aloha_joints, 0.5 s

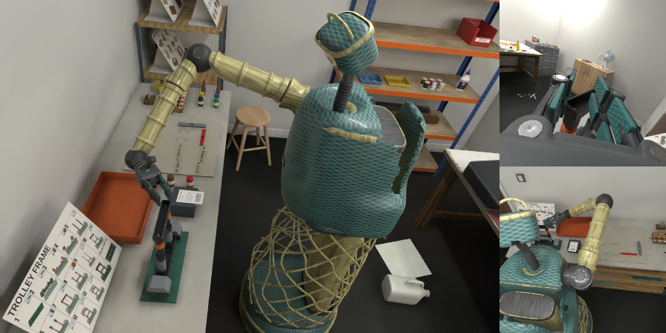R joints 107 13 44 90 38 -71 47, 632 188 312, -61 79 0, 79 61 0, 32. Torso joints 719. Base. Camera 399 1040 1223, -5 -75 -65, -99 -2 10
[1.866, 0.224, 0.772, 1.571, 0.662, -1.246, 0.828, 0.28, 0.719, 0.000, 0.000, 0.000]

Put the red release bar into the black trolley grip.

[1.865, 0.246, 0.754, 1.538, 0.642, -1.296, 0.844, 0.37, 0.719, 0.000, 0.000, 0.000]
